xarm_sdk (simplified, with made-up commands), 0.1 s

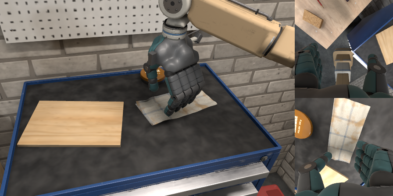R 458 -538 1031, 2 -1 -100, -95 31 -2, 79, tips 0 -54 180, 43 51 184, 14 51 184, -14 51 184, -43 51 184. L 655 -26 1133, 0 0 -100, 0 -100 0, 156, tips 0 97 180, 43 -93 183, 14 -93 183, -14 -93 183, -43 -93 183. Camera 230 3 1456, 38 -70 -61, -87 -50 4
right.set_servo_cartesian([458.0, -537.7, 1030.5, -179.0, -0.1, -108.1])
right.set_gripper_position(431)
right.move_thumb(0.0, -54.0, 179.9)
right.move_index(42.7, 51.2, 183.5)
right.move_middle(14.2, 51.2, 183.5)
right.move_ring(-14.2, 51.2, 183.5)
right.move_little(-42.7, 51.2, 183.5)
left.set_servo_cartesian([654.7, -25.9, 1133.0, -179.9, 0.2, 0.2])
left.set_gripper_position(850)
left.move_thumb(0.0, 96.6, 180.2)
left.move_index(42.7, -93.4, 183.4)
left.move_middle(14.2, -93.4, 183.4)
left.move_ring(-14.2, -93.4, 183.4)
left.move_little(-42.7, -93.4, 183.4)

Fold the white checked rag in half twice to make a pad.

right.set_servo_cartesian([456.2, -542.3, 1033.2, -179.1, -0.1, -131.1])
right.set_gripper_position(357)
right.move_thumb(0.0, -45.0, 179.9)
right.move_index(42.7, 43.2, 183.5)
right.move_middle(14.2, 43.2, 183.5)
right.move_ring(-14.2, 43.2, 183.5)
right.move_little(-42.7, 43.2, 183.5)
left.set_servo_cartesian([655.1, -25.7, 1133.1, -179.8, 0.2, 0.2])
